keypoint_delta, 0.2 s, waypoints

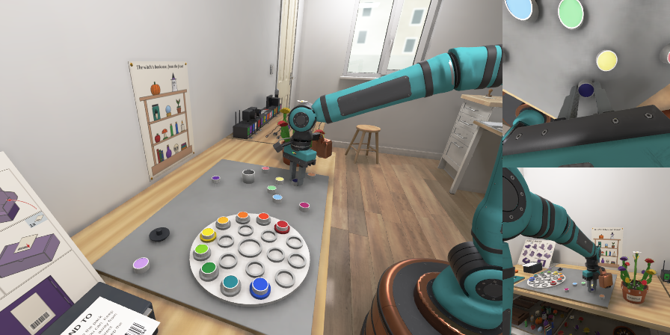R 169 385 739, 0 100 0, -57 0 82, 28. Camera 417, 1 42 91, 100 -2 0

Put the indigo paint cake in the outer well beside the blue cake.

R500485500485501523517501477
